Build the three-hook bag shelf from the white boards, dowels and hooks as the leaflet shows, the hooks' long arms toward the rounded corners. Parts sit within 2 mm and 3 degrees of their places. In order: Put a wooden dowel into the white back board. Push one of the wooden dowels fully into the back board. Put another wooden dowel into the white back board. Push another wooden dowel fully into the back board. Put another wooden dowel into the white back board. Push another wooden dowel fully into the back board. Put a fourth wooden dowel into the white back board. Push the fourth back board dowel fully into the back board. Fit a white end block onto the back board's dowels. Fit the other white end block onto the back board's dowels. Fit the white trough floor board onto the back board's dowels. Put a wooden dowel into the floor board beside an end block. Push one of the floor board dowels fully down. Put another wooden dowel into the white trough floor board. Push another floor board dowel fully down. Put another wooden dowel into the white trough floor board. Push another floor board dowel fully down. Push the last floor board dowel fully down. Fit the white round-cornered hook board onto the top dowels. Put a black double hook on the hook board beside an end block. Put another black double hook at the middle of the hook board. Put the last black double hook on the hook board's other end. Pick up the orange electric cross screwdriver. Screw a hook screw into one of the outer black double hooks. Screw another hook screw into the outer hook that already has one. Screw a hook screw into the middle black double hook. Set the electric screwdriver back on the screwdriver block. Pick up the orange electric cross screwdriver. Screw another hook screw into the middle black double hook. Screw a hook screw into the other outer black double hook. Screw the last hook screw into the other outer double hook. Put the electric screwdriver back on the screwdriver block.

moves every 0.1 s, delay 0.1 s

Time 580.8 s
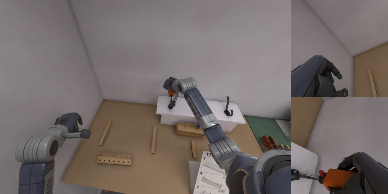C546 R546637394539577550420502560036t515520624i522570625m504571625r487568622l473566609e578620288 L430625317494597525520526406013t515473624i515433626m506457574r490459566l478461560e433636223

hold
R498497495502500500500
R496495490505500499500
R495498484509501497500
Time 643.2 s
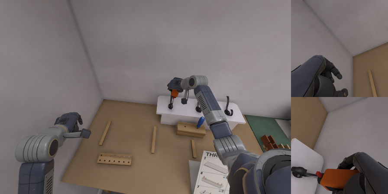C546 R552639394526584547412501548036t509520624i521570625m504572625r487563621l472566609e581617289 L430625317495597525520526406013t515473624i515433626m506457574r490459566l478461560e432636222

Rt504538487i499478493r500499500
Rr501501500
hold
Rt504538487m500487496r501499500
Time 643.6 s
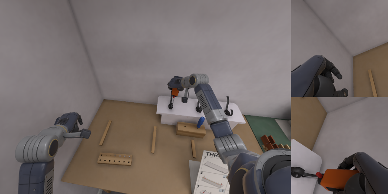C546 R552637395526584547412501548036t507520623i520570625m504572625r488564621l472566609e582616290 L430625317495597526520526406013t515473624i515433626m506457574r490459566l478461560e432636223

Rr500497499l501500500
R500492498t503538487
R500480498
R497467496
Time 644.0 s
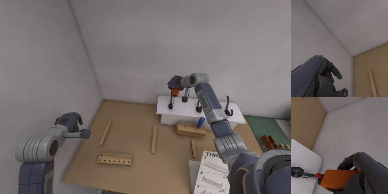C546 R552635395526584547412501548036t506520623i520570625m504572625r487564621l473567609e582616290 L430625317495597525520526406013t515473624i515433626m506457574r490459566l478461560e432636223

R491458492
R482460484500499500500t503538487i500479493r501499500l500498500
R471472473
R464485466e495506496
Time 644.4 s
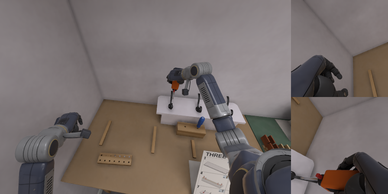C546 R547619390526584547412501547035t505520623i521569625m504571625r488564621l473566609e583612294 L430625317495597525520526406013t515473624i515433626m506457574r490459566l478461560e432636222

R461493464e493509494
R460497464t503538487l501500500e490510495
R459499464499500501500e488510496
R460499464
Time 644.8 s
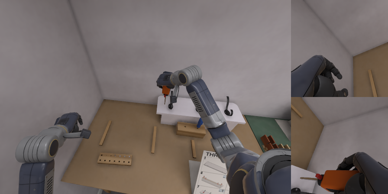C546 R530617375526584547412500547035t504520623i521569625m504571625r488564622l473567609e580616292 L430625317495597526520526406013t515473624i515433626m506457574r490459566l478461560e433636223

R460499464
R461499464t502538487i499481494l500498500
R461499463
R461499463500499500500
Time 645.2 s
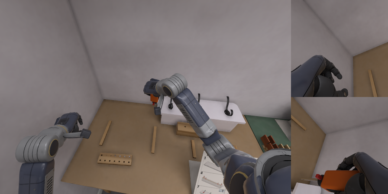C546 R513617359525585547412500547035t504520623i521568625m504571625r488564622l473567609e573620290 L430625317495597525520526406013t515473624i515433626m506457574r490459566l478461560e433636223

R461499464
R461502465
R462509465e481502503
R465517467e484505497
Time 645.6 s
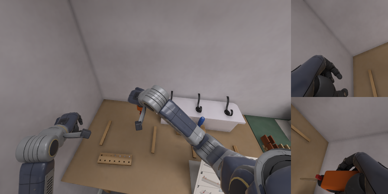C546 R496618344525585547412500547035t503519623i521568625m504571625r488564622l473567609e565621291 L430625317495597526520526406013t515473624i515433626m506457574r490459566l478461560e433636223

R469526470e486510489
R472534473499499501500e489513483
R474538475e493514481
R477539477e494512481
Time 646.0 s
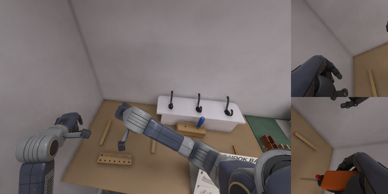C546 R482631332524585547411500546035t503519623i521568625m504571625r488564622l473567609e559625287 L430625317495597525520526406013t515473624i515433626m506457574r490459566l478461560e433636223

R477540478e494510482
R477541478e494509484
R477541478e493507487
R479539479t502539487r500498499l499498500e492505490
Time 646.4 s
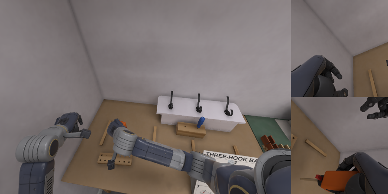C546 R472650323524585547411500546035t503519623i521568625m504571625r488564622l473567609e556630279 L430625317495597526520526406013t515473624i515433626m506457574r490459566l478461560e433636223

R481535481e492503493
R485527484e492502496
R490518489e494501499
R495509494e497500500
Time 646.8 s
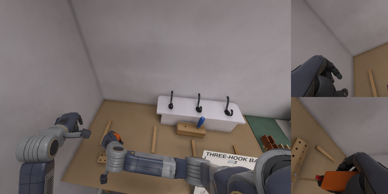C546 R464664315524585547411500546035t502519623i521567625m504571625r488564621l472567609e552632276 L430625317495597526520526406013t515473624i515433626m506457574r490459566l478461560e433636223

R499503497e499499501
hold
hold
R501498499
hold
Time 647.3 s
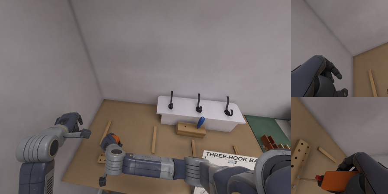C546 R463666315524585547411500546035t502519623i521567625m504571625r488564621l472567609e552632276 L430625317495597526520526406013t515473624i515433626m506457574r490459566l478461560e433636223

hold
R502499500
hold
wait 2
R500502497501500502500
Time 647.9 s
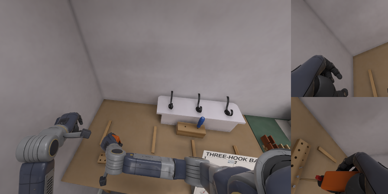C546 R463666315524585547411500546035t502519623i521567625m504571625r488564621l472567609e552632276 L430625317495597526520526406013t515473624i515433626m506457574r490459566l478461560e433636223

R499505496502500503500
R499505497m500488496r501498499l501499500
R500504498
R501501499500500501500
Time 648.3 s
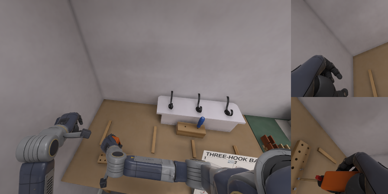C546 R462668314522585548411497546035t502519623i521567625m504571625r488564621l472567609e553633274 L430625317495597526520526406013t515473624i515433626m506457574r490459566l478461560e433636223

hold
Rr500497499l500498500
hold
hold
hold
R501499499
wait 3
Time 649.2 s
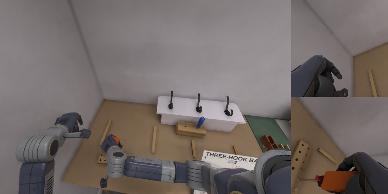C546 R462669314521585548411496546035t501519623i521567625m505570625r487563621l473567609e553633273 L430625317495597526520526406013t515473624i515433626m506457574r490459566l478461560e433636223

hold
hold
hold
R502498500
hold
R501499499
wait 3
